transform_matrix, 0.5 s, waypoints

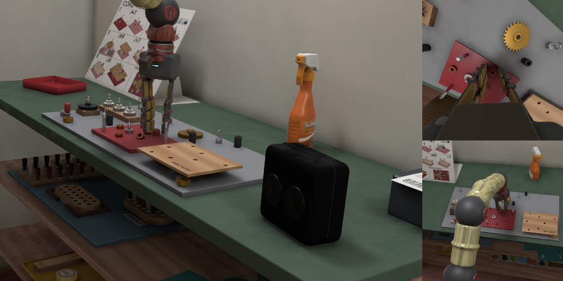R 649 57 54, 0 0 -100, 70 -71 0, 30. Base. Camera 68 -1362 435, 44 86 -26, 89 -44 7
matrix: 0.714 0.700 -0.003 0.649 0.700 -0.714 -0.003 0.057 -0.004 0.000 -1.000 0.054; gripper: 0.030
base: 0.000 0.000 0.000

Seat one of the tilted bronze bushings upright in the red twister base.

matrix: 0.714 0.700 -0.006 0.649 0.700 -0.714 -0.005 0.057 -0.008 -0.001 -1.000 0.054; gripper: 0.008
